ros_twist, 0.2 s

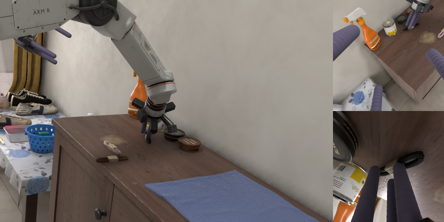R 787 70 818, 24 47 -85, -39 -75 -53, 26. L 556 355 1040, 76 -51 -40, -59 -80 -10, 116. Camera 6 -1045 1304, 58 77 -28, 81 -56 15

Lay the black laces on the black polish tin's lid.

right_twist: {linear: {x: -0.001, y: 0.000, z: -0.004}, angular: {x: 0.00, y: 0.00, z: 0.00}}
right_gripper: {position: 0.021}
left_twist: {linear: {x: 0.000, y: 0.000, z: 0.000}, angular: {x: 0.00, y: 0.00, z: 0.00}}
left_gripper: {position: 0.116}
